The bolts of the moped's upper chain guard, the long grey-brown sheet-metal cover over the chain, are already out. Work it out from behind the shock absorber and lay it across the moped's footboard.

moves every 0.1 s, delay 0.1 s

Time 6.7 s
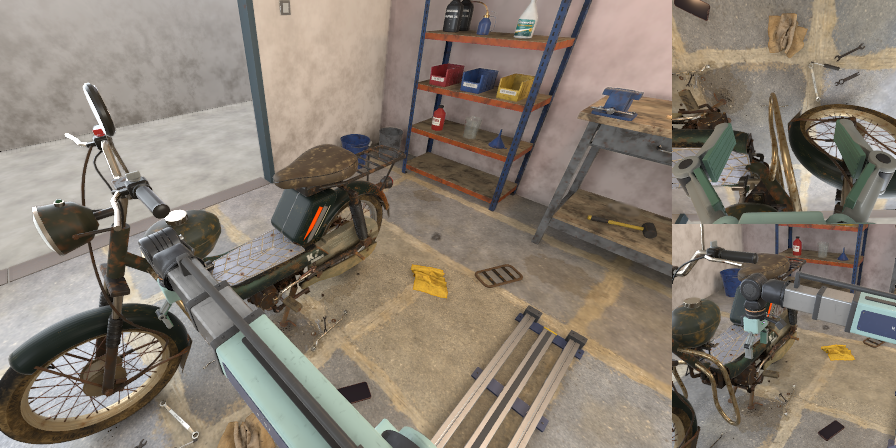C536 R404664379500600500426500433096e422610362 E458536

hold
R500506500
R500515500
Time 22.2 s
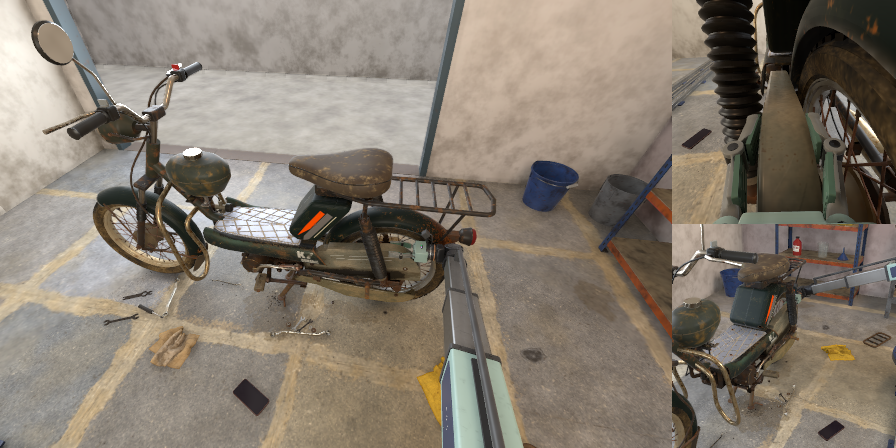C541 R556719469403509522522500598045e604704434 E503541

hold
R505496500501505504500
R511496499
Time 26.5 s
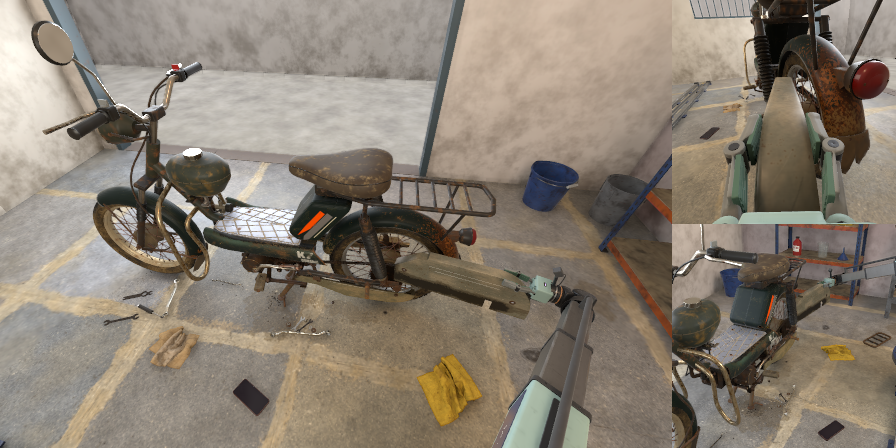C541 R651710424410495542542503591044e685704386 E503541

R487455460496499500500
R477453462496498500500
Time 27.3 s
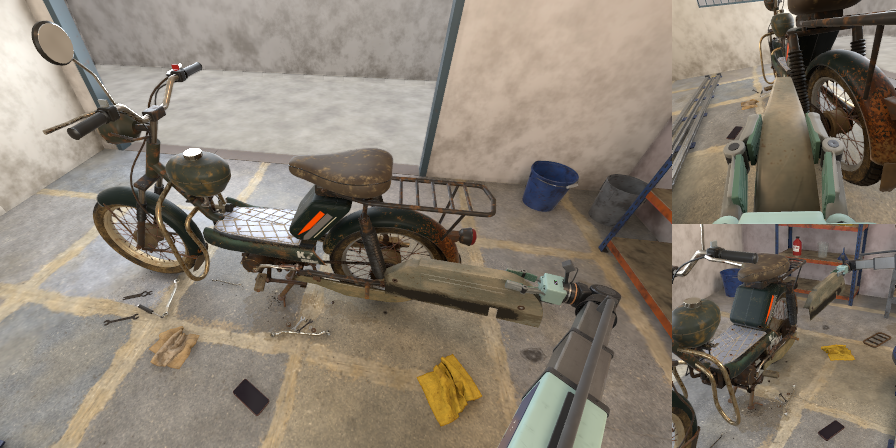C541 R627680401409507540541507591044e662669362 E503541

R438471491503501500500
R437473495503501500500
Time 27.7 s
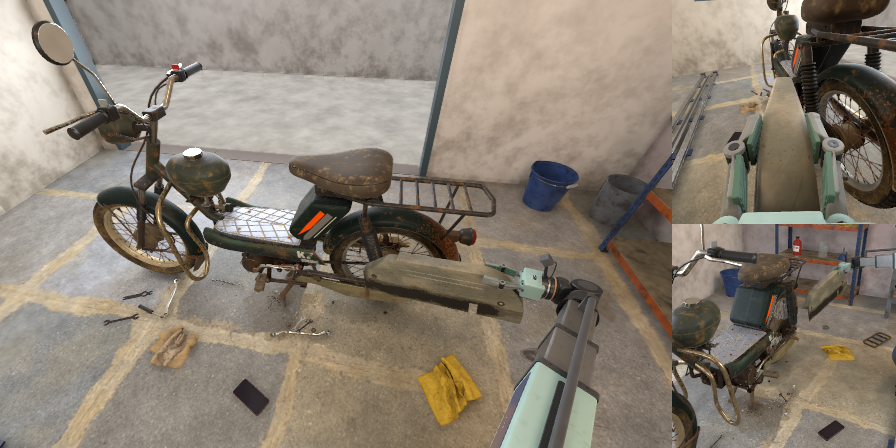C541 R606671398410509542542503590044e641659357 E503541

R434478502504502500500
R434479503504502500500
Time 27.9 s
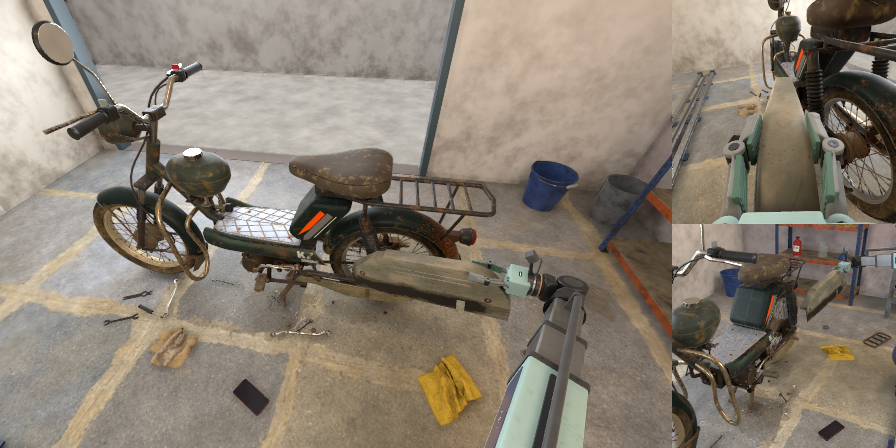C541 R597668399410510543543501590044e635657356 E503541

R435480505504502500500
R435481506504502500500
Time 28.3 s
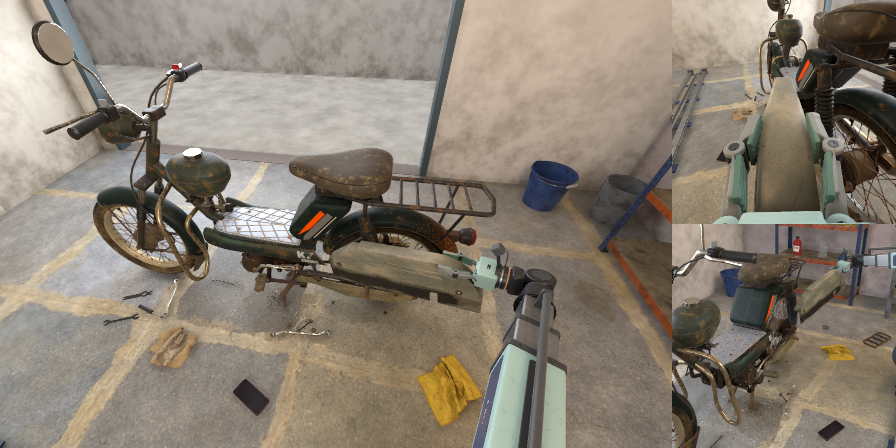C541 R572661401412511547546495588044e608649353 E503541

R434483508505502499500
R434483509505503500500
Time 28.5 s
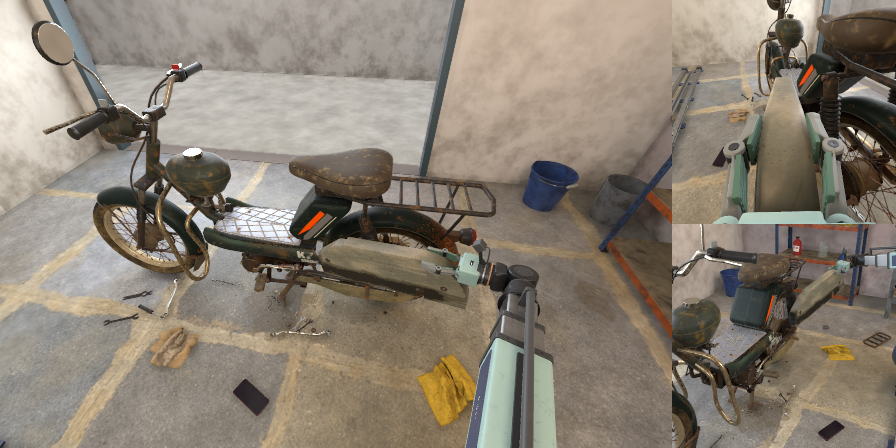C541 R563659401413512548547493588044e603647353 E503541

R434484510505503499500
R434485510504504499500
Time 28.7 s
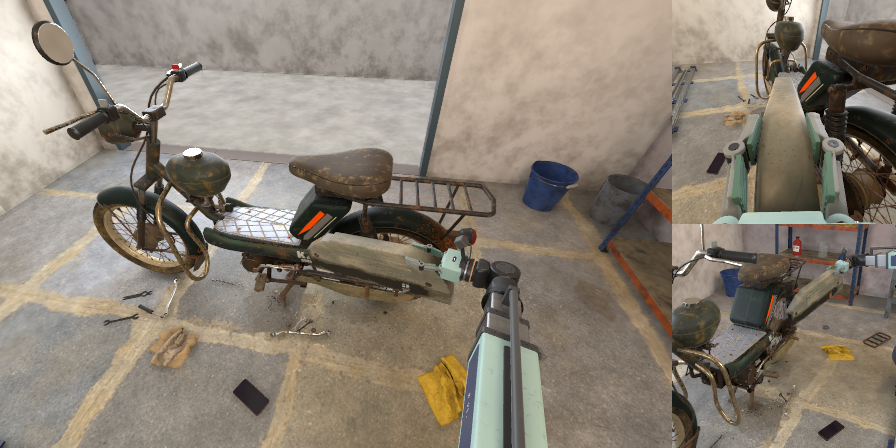C541 R549655403415513551550489586044e587644352 E503541

R434486511504504499500
R434487511505504499500
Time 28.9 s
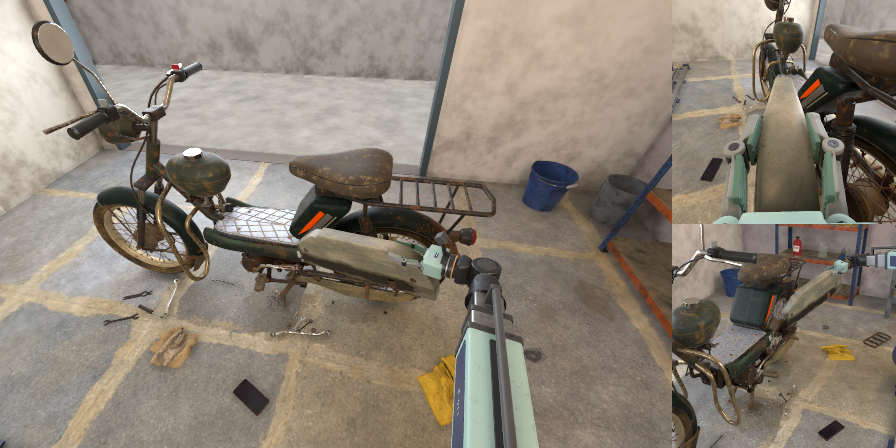C541 R540654405416514553551487585044e582642352 E503541

R433487512505505498500
R434489512505506497500
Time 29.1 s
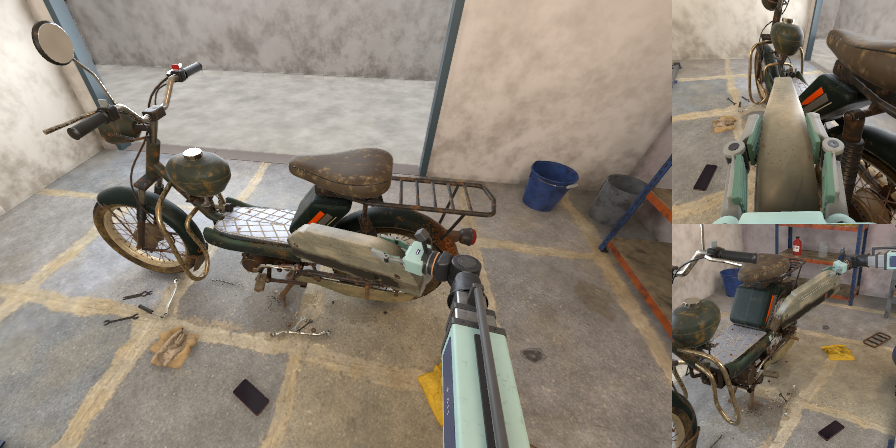C541 R526651407419514556554483582044e566639351 E503541

R433490512505507497500
R434491513505507497500
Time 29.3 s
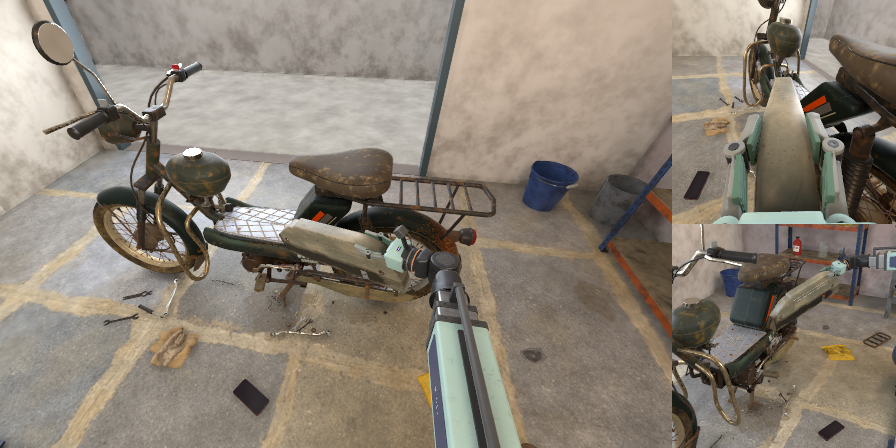C541 R517650409421515560557481580044e561638351 E503541

R433492513506507497500
R433494514506508497500
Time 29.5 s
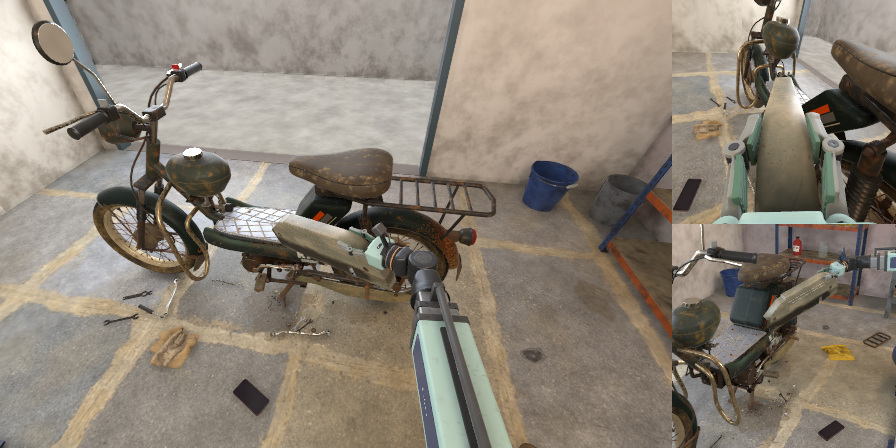C541 R503648411426516565561476576044e545636350 E503541

R433496514506509496500
R433497515506510496500
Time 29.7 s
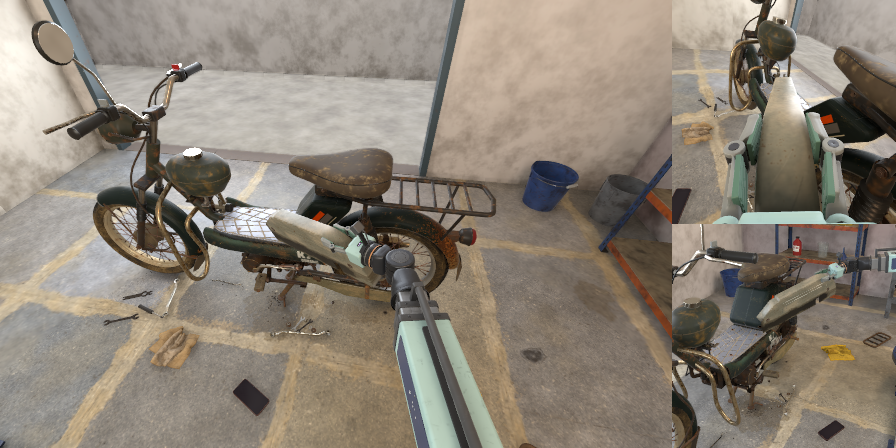C541 R491648414430516570564472571044e533635349 E503541

R433499516507510495500
R433501517507511495500
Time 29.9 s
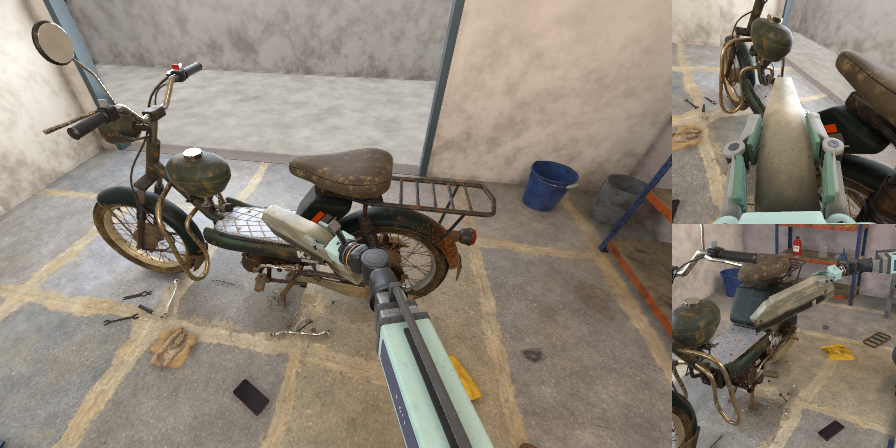C541 R482648416435517574567468567044e527635349 E503541

R434504519507511494500
R435506520508512494500
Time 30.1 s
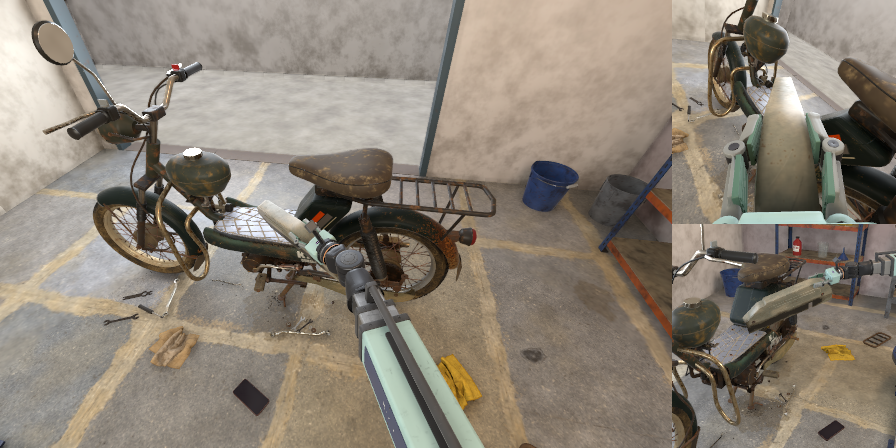C541 R468648419443516580572462559044e509636350 E503541

R437508521508511493500
R447509518506510493500
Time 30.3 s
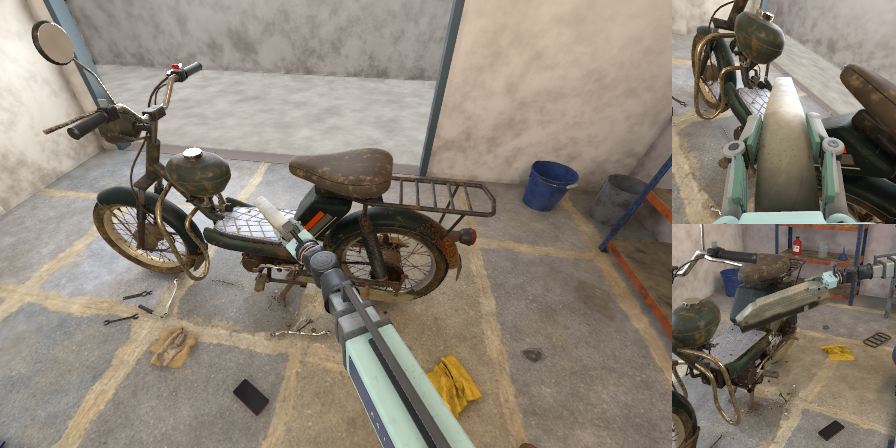C541 R457650423450514586574456551044e496638351 E503541

R458507515505508494500
R467501514506506496500
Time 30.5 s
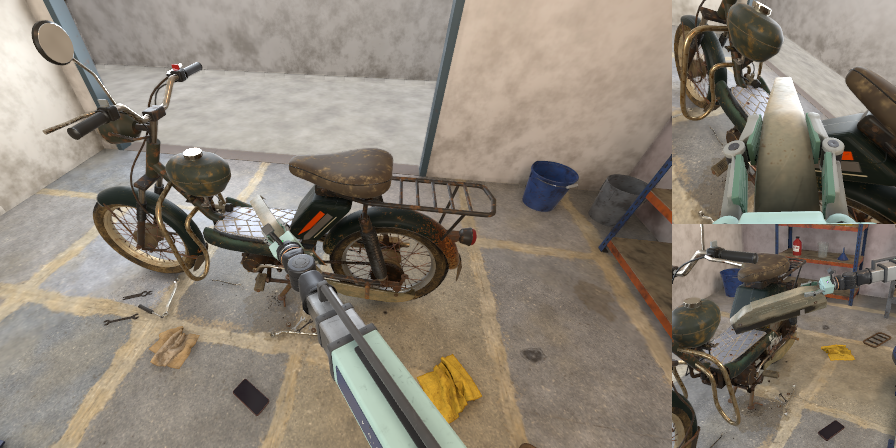C541 R451653425455515588575453547044e491640352 E503541

R469496514507506496500
R462500517508508494500
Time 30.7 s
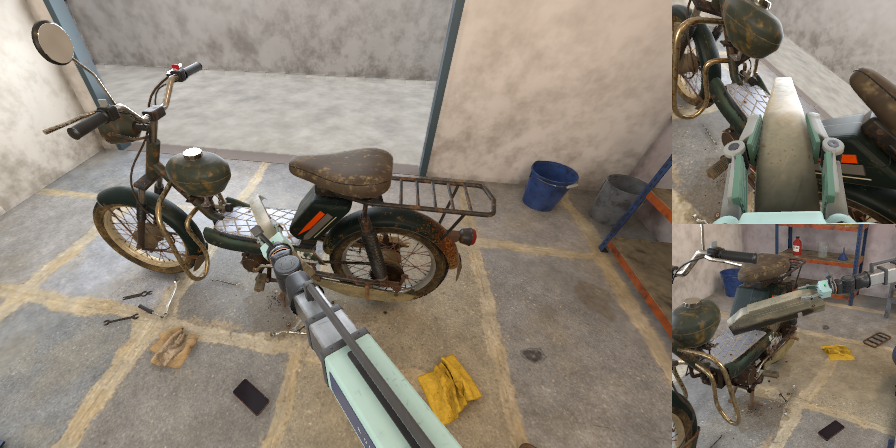C541 R446655427459515590575450543044e483642354 E503541

R452510521508511491500
R446518526510512488500
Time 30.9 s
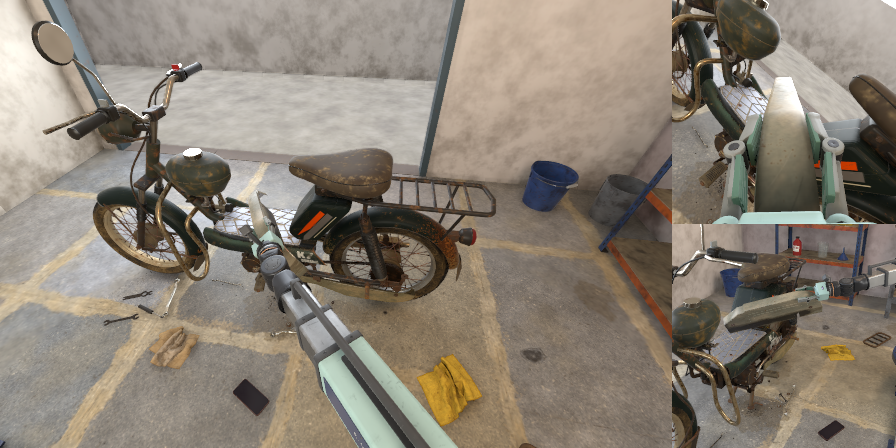C541 R439656430465514593575445537044e476643356 E503541

R445522530512512487500
R450527532512511485500
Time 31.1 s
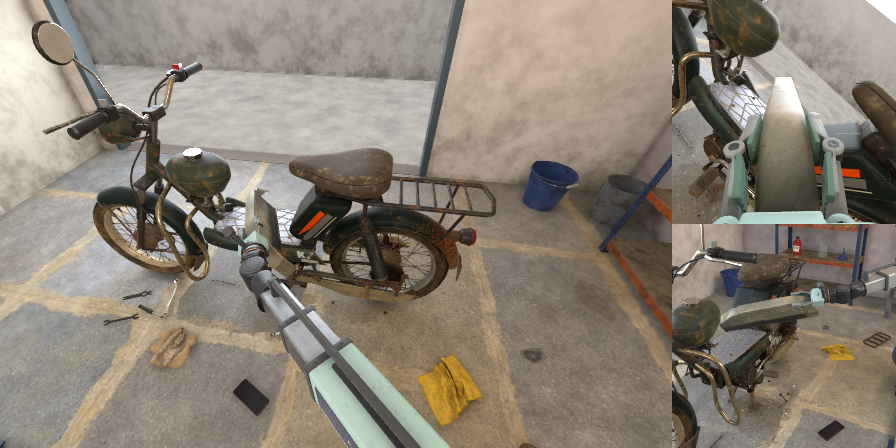C541 R430659435474511596573438527044e463647359 E503541

R455531533511511483500
R460534534509510481500
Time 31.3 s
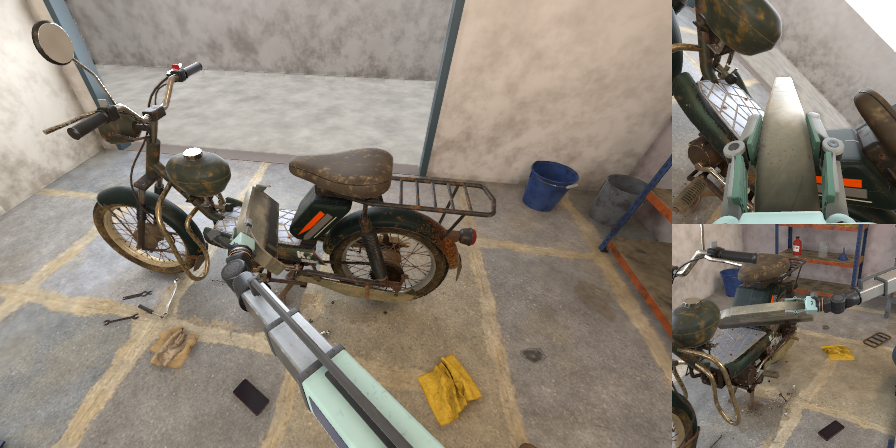C541 R419666442484506598568428516044e445657367 E503541

R463536534508509480500
R467538535508508479500
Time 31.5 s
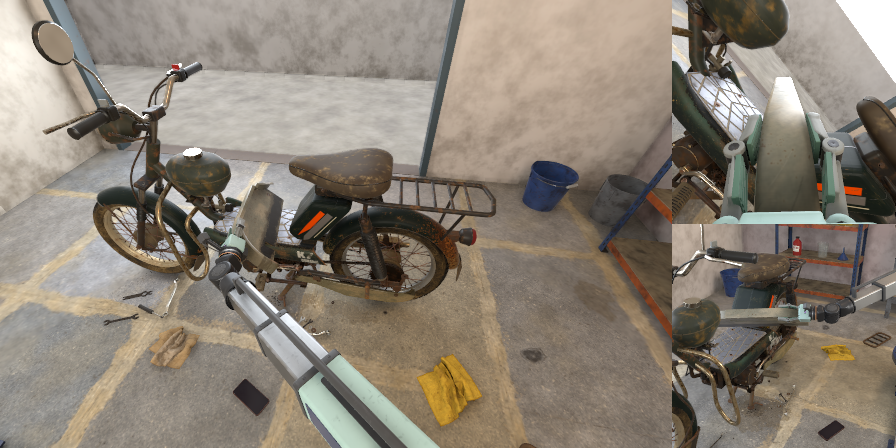C541 R413672448491504599559420509044e434664373 E503541

R470539536507507478500
R474541537506506477500
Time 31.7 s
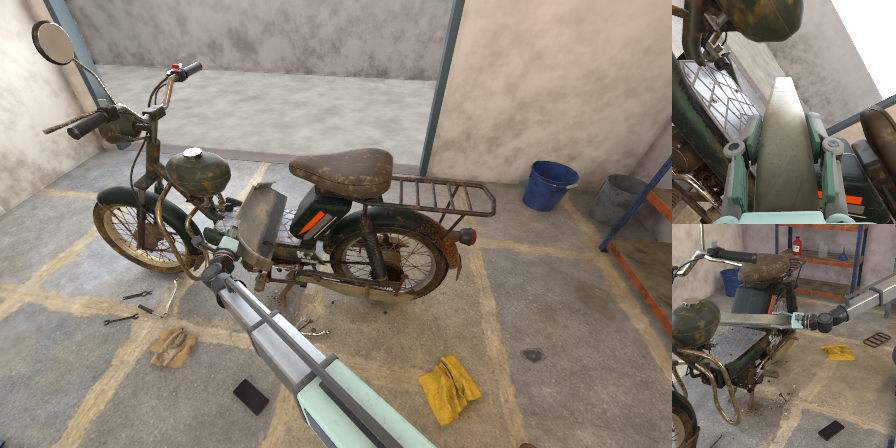C541 R408677452495502600552415505044e430667376 E503541

R477542537505506477500
R480542536504505478500
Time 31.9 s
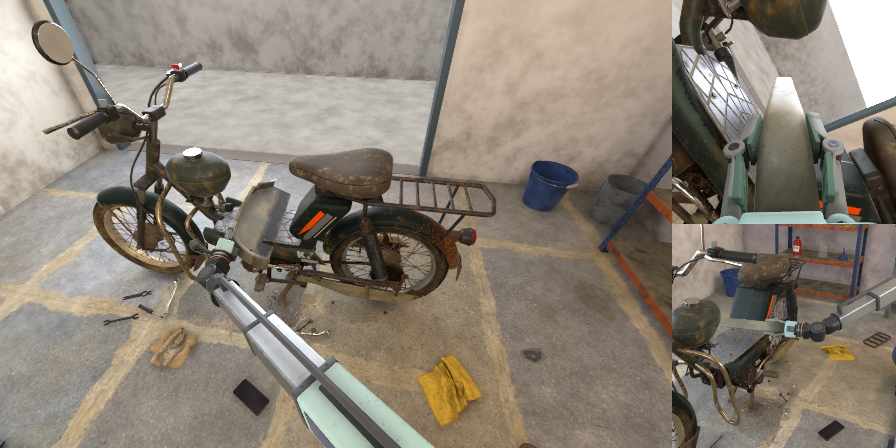C541 R403687460500500600537407500044e419679386 E503541

R483540535504505479500
R486538532503504480500
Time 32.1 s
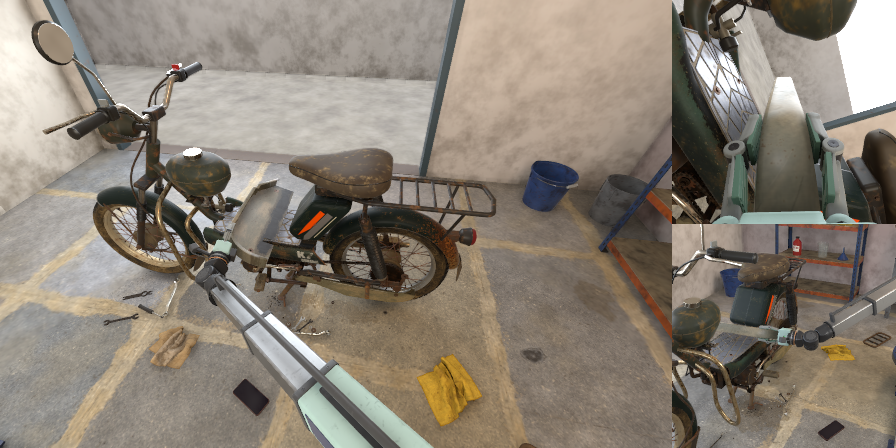C541 R400694466503499600526403498044e414687392 E503541

R489536530502503481500
R491533525501503484500
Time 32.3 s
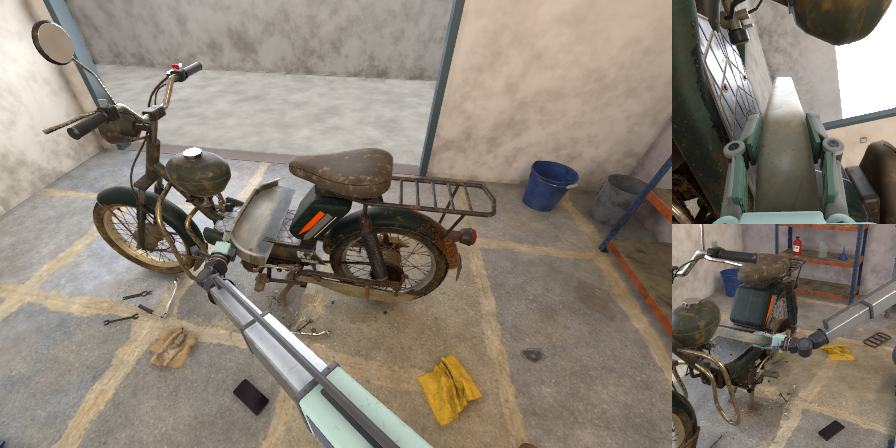C541 R398701472505498600515401497044e411694397 E503541

R493531521501502487500
R495527513502501491500
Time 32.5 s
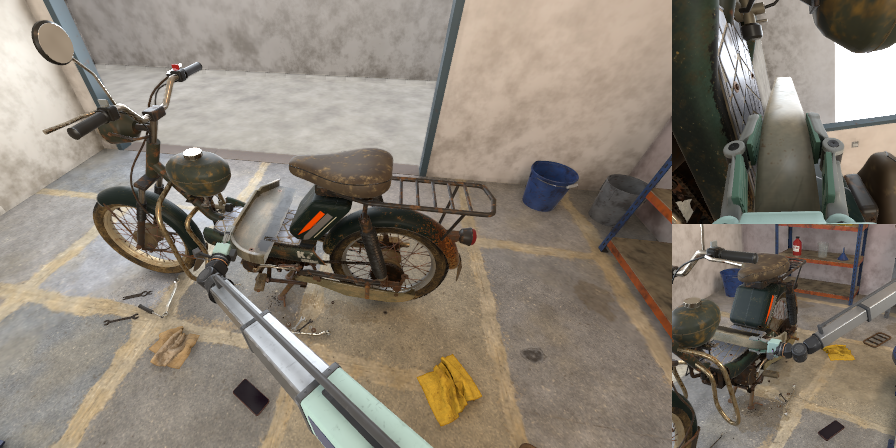C541 R396707476506498600507400498044e408699402 E503541

R497522507
R499513502
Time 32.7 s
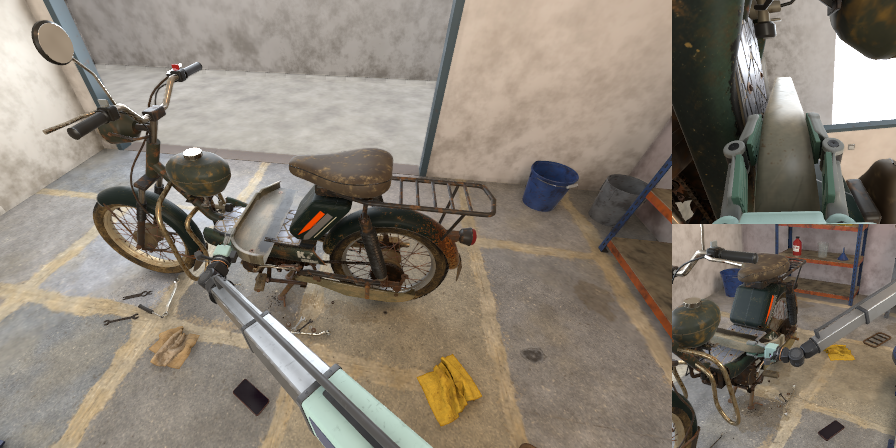C541 R396711478506498600504400498044e407703403 E503541

hold
hold
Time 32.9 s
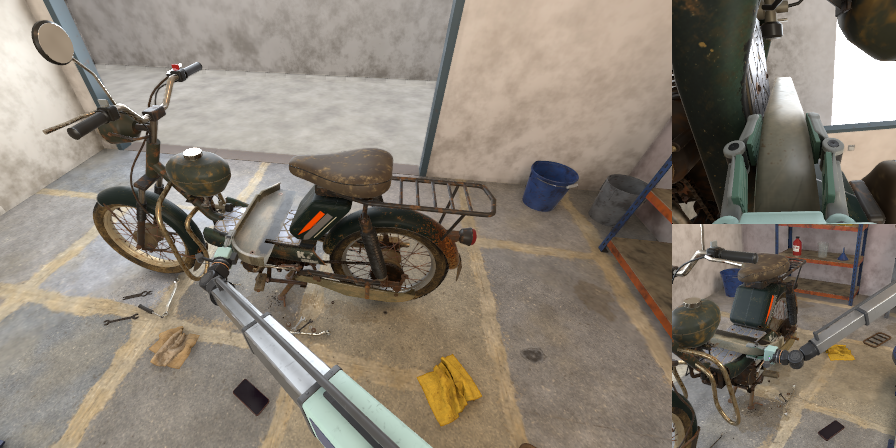C541 R395713478506498600504400498044e407705403 E503541

hold
R500498500503501497500
R500498500503501496500
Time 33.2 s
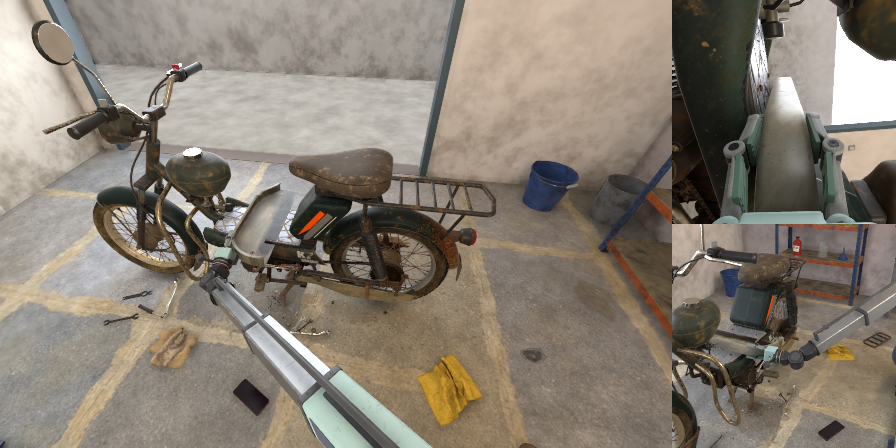C541 R396713478506498600504400498044e407705403 E503541

R500499500
R500501500504500497500
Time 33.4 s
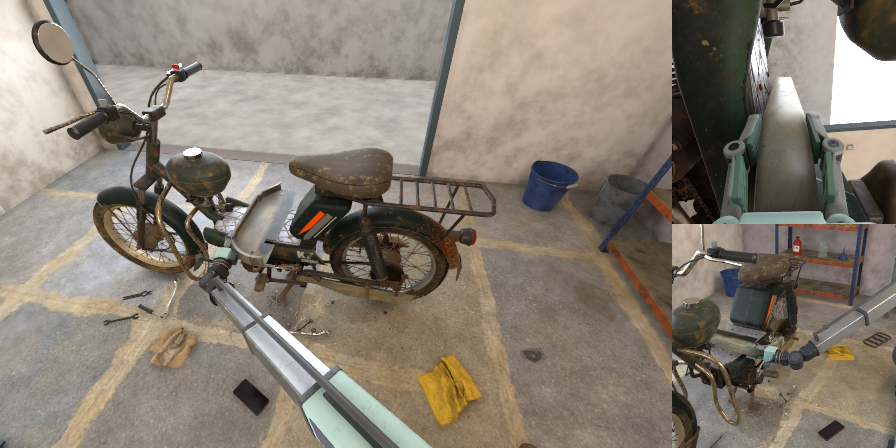C541 R396713478507498600503400498044e407705404 E503541

R500503500
R501504500
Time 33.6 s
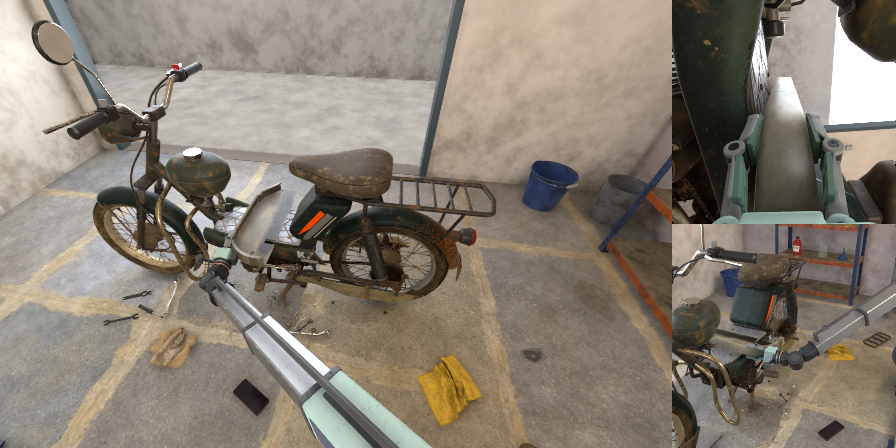C541 R395714478507497600502400497044e407705404 E503541

R500504500
R500503500
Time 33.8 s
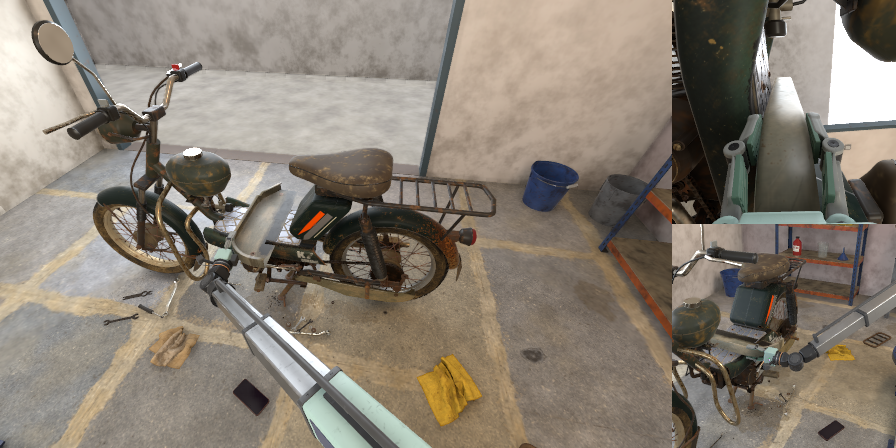C541 R396715478507497600502400497044e407707404 E503541

R500504500
R500504500
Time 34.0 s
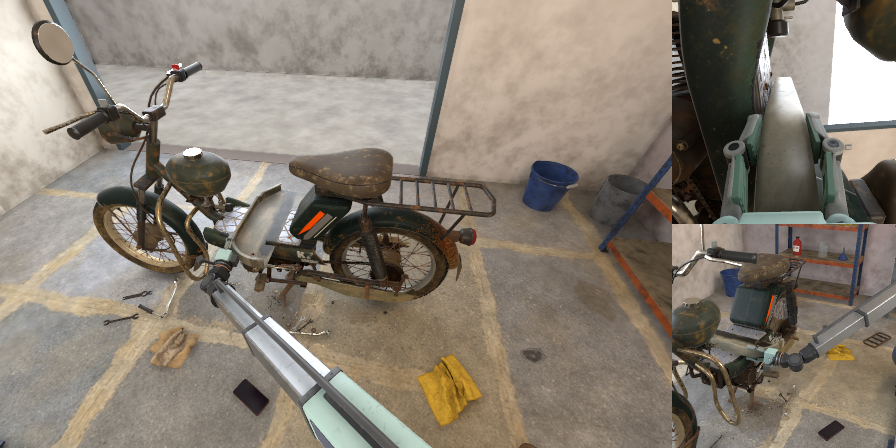C541 R396716478507497600502400496044e407708404 E503541

R500505500502500498500
R500498500502500499500
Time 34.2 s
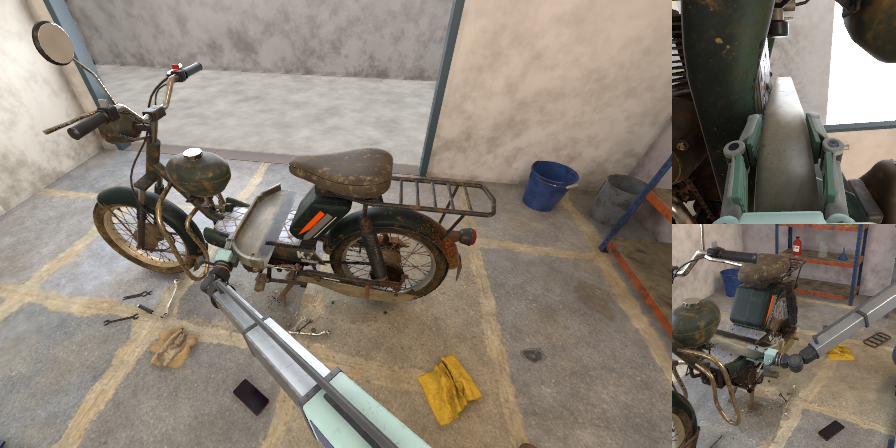C541 R395716478507496600501400496044e407709404 E503541

hold
R501497500
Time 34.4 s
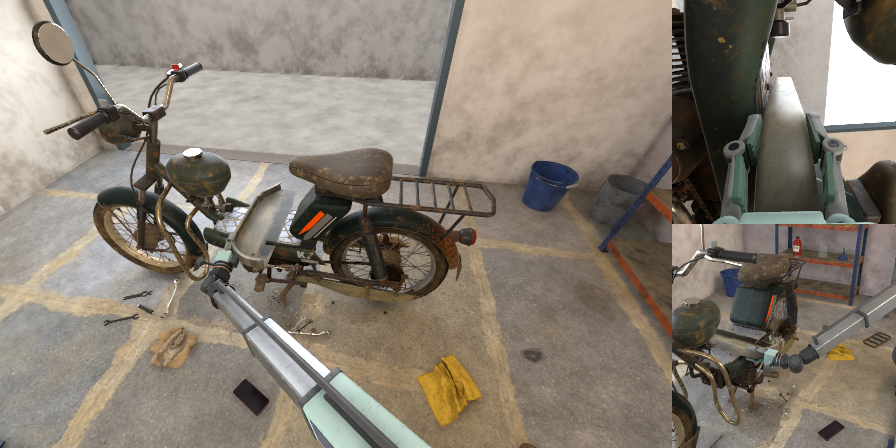C541 R395717478507496600500400496044e407709404 E503541

hold
hold
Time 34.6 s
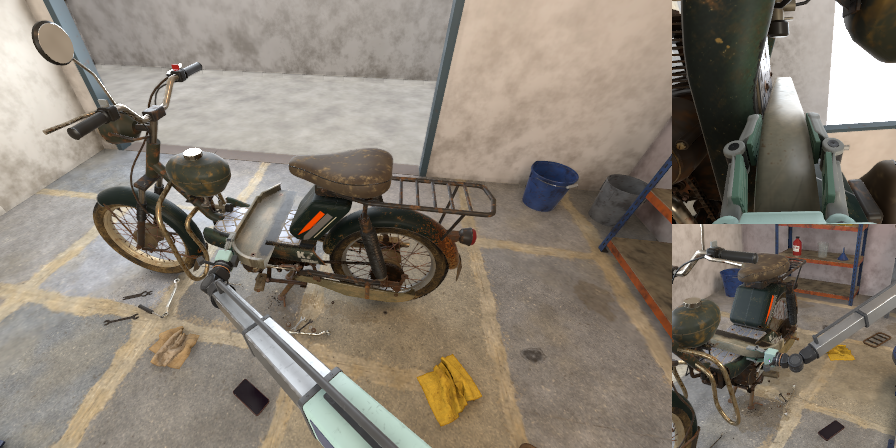C541 R396716478507496600501400496044e407709404 E503541

hold
R500499500499501500528
hold
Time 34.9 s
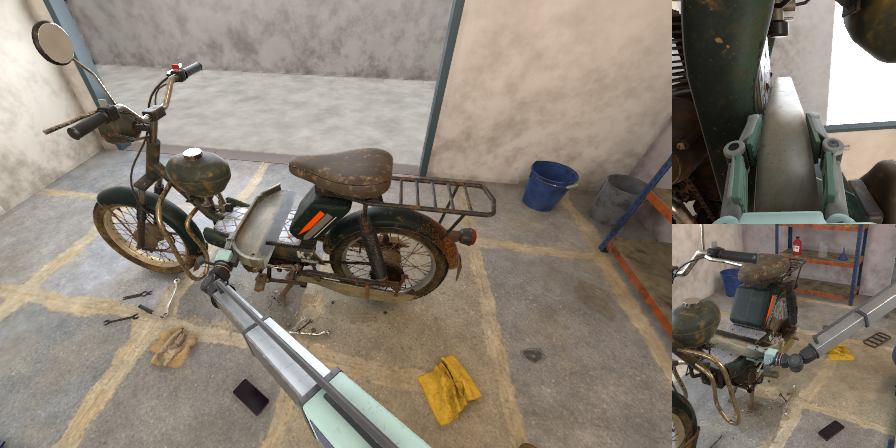C541 R396716478507496600501400496044e407709404 E503541

hold
R500502500
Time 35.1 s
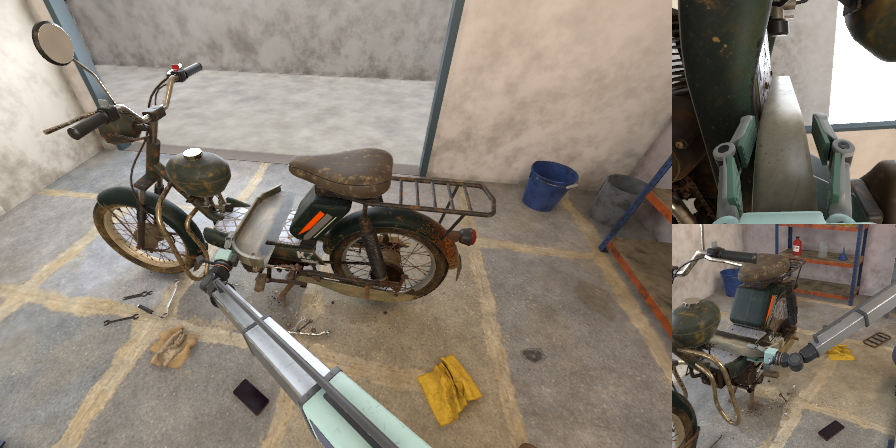C541 R396716478508498600501400498072e407708404 E503541

hold
hold
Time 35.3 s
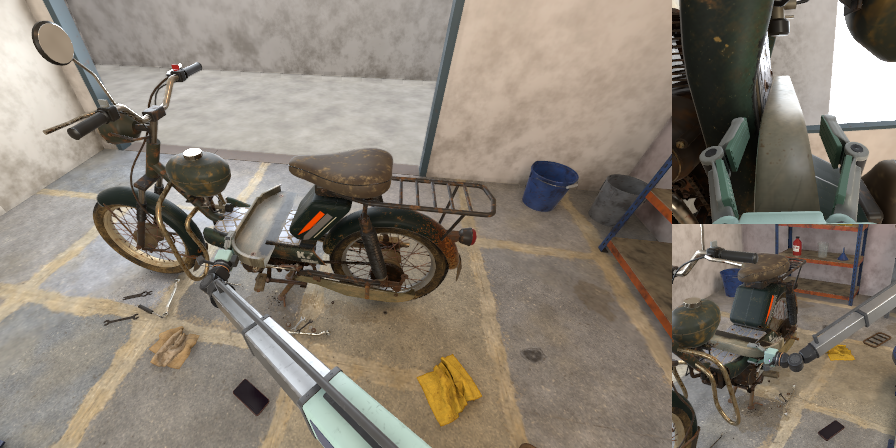C541 R396716478508497600501400497072e407708404 E503541

R500500499
R499500495
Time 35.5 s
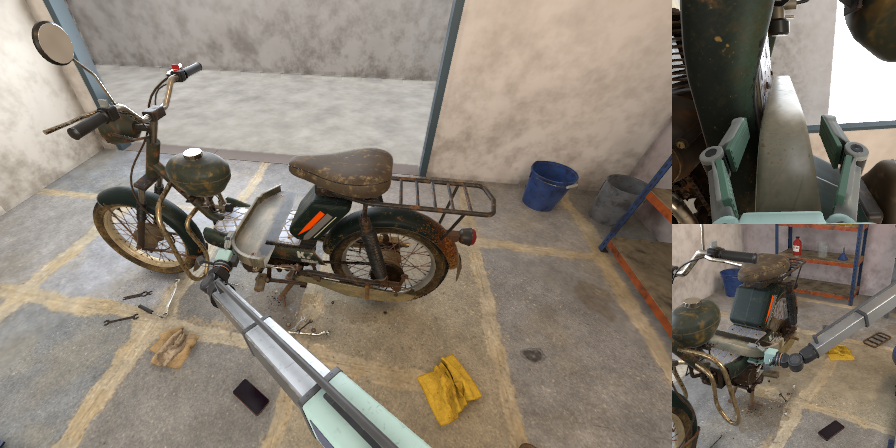C541 R396716478508497600501400497072e407708404 E503541

R498500490
R496500481
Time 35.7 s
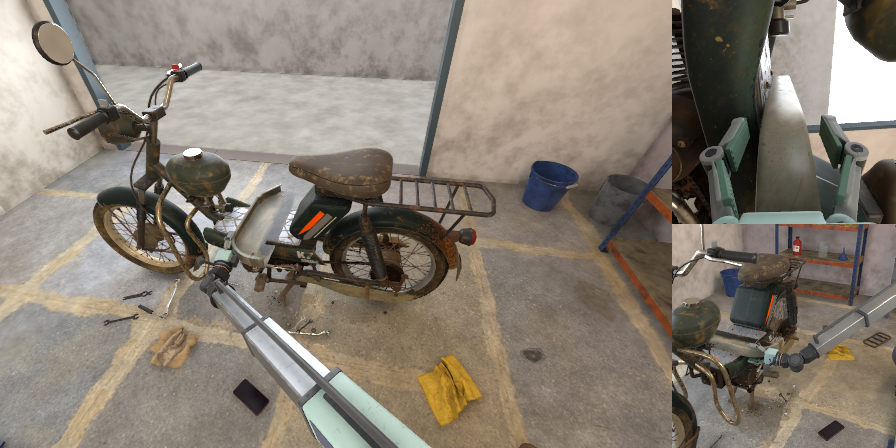C541 R395716476508497600501400497072e406708403 E503541

R494501472
R492501459
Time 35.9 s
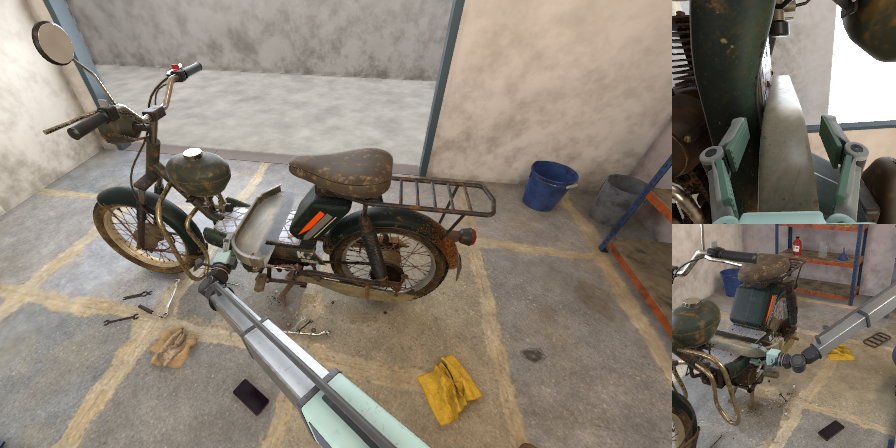C541 R394716472507497600501400497072e406708399 E503541

R490502450
R488502444
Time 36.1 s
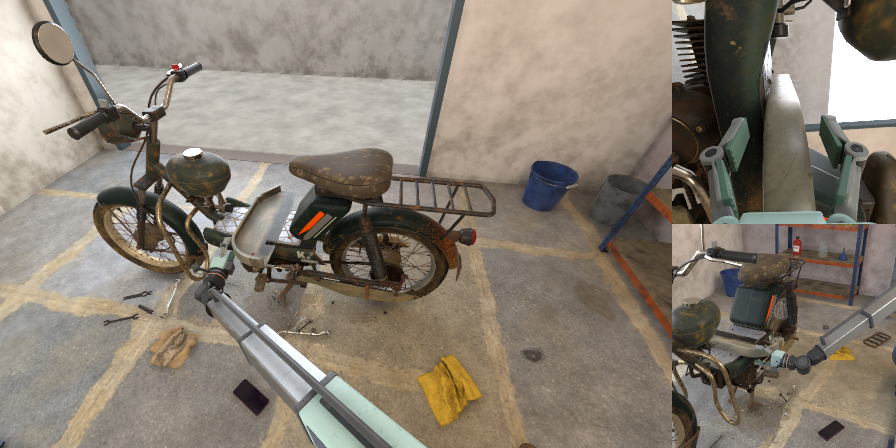C541 R393716466508497600501400497072e405708395 E503541

R489502446
R491501455
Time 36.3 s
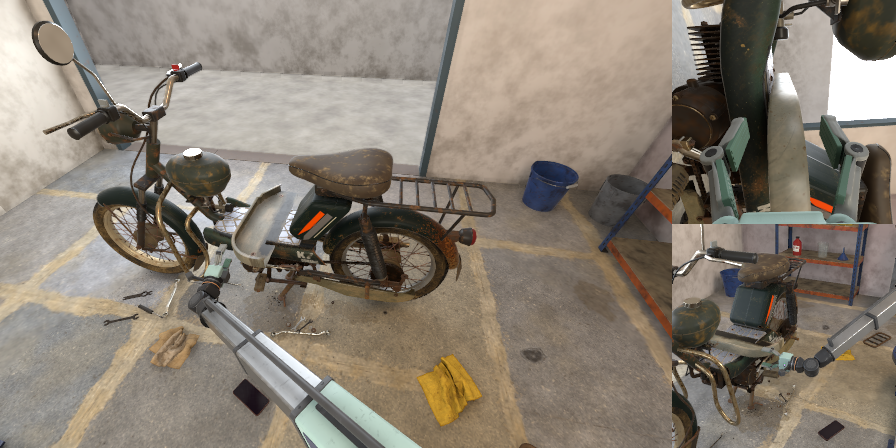C541 R391717457507497600501400497072e404708387 E503541

R494501467
R496500481
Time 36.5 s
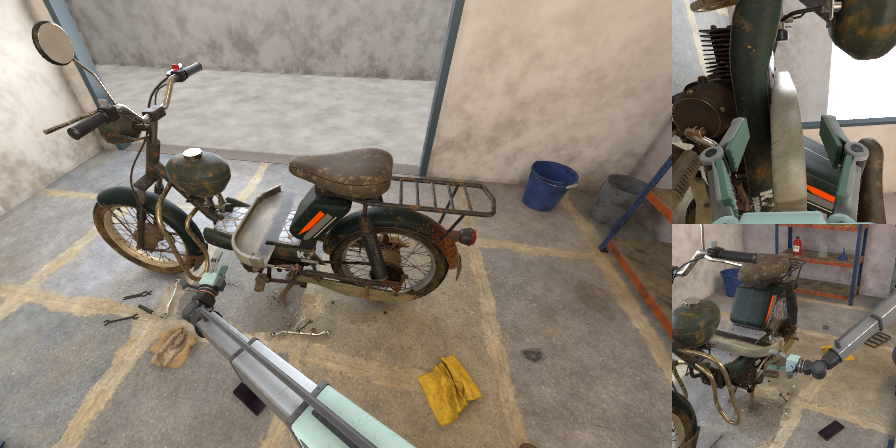C541 R390717448507497600501400497072e402708376 E503541

R499500492
hold
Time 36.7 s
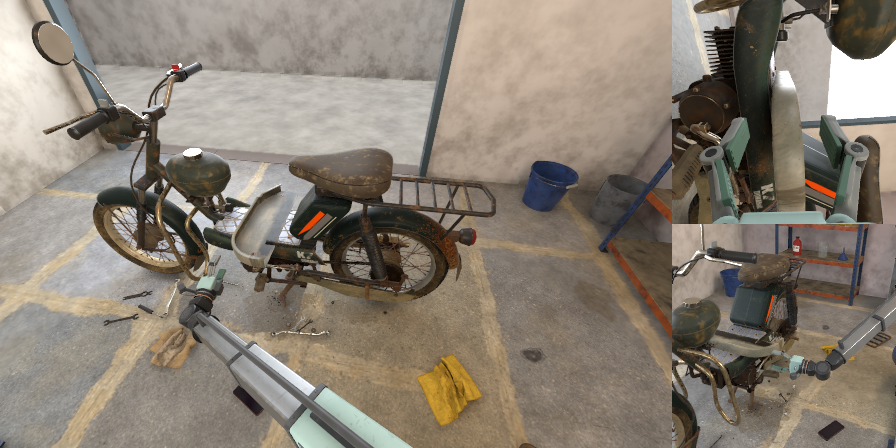C541 R389717446508497600501400497072e402708374 E503541

hold
hold
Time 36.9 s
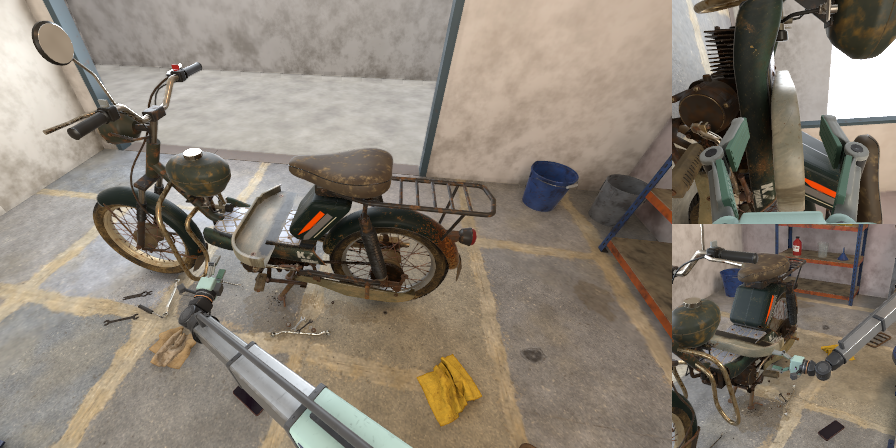C541 R389717446508497600501400497072e402708374 E503541

hold
hold
